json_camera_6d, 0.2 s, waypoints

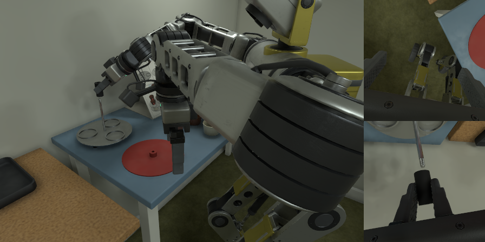R -277 -112 823, -75 50 43, -19 46 -87, 21. L -16 62 512, 1 89 46, -14 -46 88, 110. Base. Camera 463, 0 -89 -46
{"right": {"position": [-0.277, -0.112, 0.823], "rotation": [0.632, 0.735, 0.246, -0.193, 0.456, -0.869], "gripper": 0.021}, "left": {"position": [-0.016, 0.062, 0.512], "rotation": [-0.990, 0.069, -0.120, -0.139, -0.457, 0.879], "gripper": 0.110}, "base": [0.000, 0.000, 0.000]}

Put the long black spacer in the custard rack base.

{"right": {"position": [-0.279, -0.109, 0.824], "rotation": [0.631, 0.735, 0.246, -0.193, 0.456, -0.869], "gripper": 0.015}, "left": {"position": [-0.016, 0.062, 0.512], "rotation": [-0.990, 0.069, -0.120, -0.139, -0.457, 0.879], "gripper": 0.110}, "base": [0.000, 0.000, 0.000]}
